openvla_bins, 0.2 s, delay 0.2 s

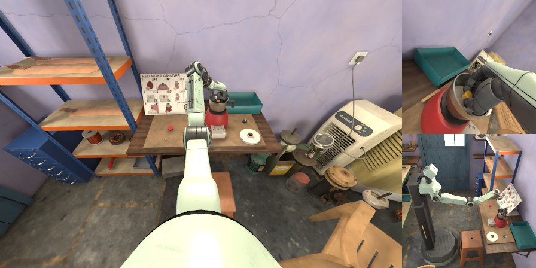R 106 -207 848, 12 65 75, 93 -33 14, 14, tips 15 41 147, 32 73 149, 6 74 150, -13 52 67. Base. Head 0 46. Camera 665, 0 -69 -72

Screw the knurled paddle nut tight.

128 128 128 128 128 128 37 128 126 128 128 129 128 128 129 128 128 128 128 128 128 128 128 128
